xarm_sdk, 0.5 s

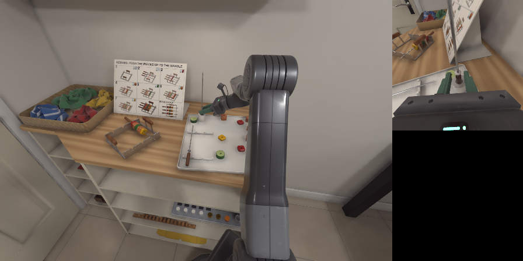R 505 513 193, -28 82 -50, 95 32 0, 30. Base. Head 40 39. Camera -102 56 673, 60 49 -63, 64 -77 0
arm.set_servo_cartesian([504.8, 513.3, 193.0, 180.0, -60.1, 108.6])
arm.set_gripper_position(229)
base.move(0.0, 0.0, 0.0)
head.move(39.6, 39.0)

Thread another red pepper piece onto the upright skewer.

arm.set_servo_cartesian([511.6, 483.7, 197.8, 180.1, -59.6, 109.6])
arm.set_gripper_position(345)
head.move(39.5, 39.0)
